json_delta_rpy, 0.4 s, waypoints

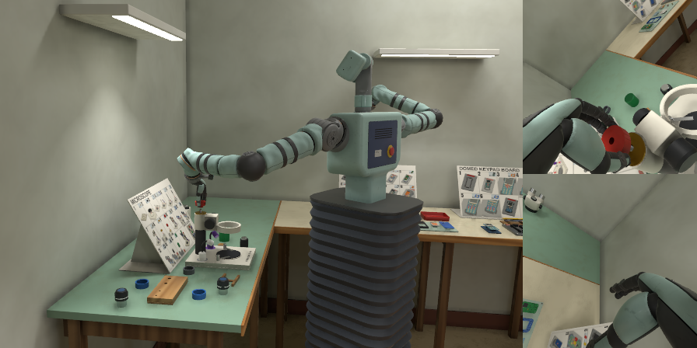R 303 -476 482, 1 0 -100, 100 7 1, 81, tips 13 -10 103, 18 89 104, 3 90 105. L 426 449 224, 0 0 -100, -59 81 0, 30, tips 12 -17 104, 20 -60 105, 4 -59 105. Base. Camera -843 1513 631, 66 -73 -17, -74 -67 2

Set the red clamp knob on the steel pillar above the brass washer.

{"right": {"position": {"x": 0.1, "y": 0.2, "z": 0.0}, "thumb": {"thumb_x": -0.1, "thumb_y": 0.2, "thumb_z": 0.0}, "index": {"index_x": 0.1, "index_y": -0.2, "index_z": 0.1}, "middle": {"middle_x": 0.0, "middle_y": -0.1, "middle_z": 0.1}}, "left": {"position": {"x": -0.1, "y": 0.7, "z": -3.6}, "grip": 0.19, "thumb": {"thumb_x": 1.8, "thumb_y": -33.0, "thumb_z": -12.0}, "index": {"index_x": -2.3, "index_y": 17.0, "index_z": -5.0}, "middle": {"middle_x": 0.2, "middle_y": 15.8, "middle_z": -6.0}}, "base": {"forward": 0.0, "left": -0.2, "turn_left": 0.0}}
